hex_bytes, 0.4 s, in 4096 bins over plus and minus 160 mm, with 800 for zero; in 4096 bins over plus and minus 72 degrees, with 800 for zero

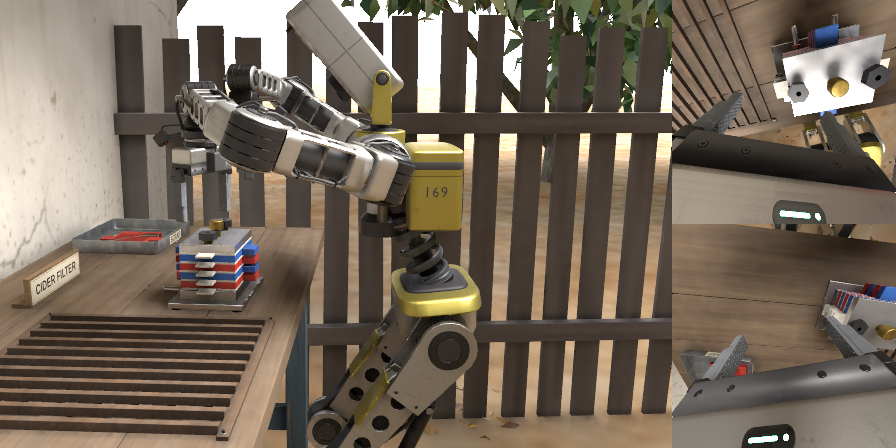R -209 230 1642, 0 100 0, 26 0 -97, 110. L -249 263 1342, 0 100 0, 52 0 85, 110. Base. Camera 461, 0 21 98, 100 0 0

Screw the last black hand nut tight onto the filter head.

8008008008008008000016935457297FB8063EC000800800800
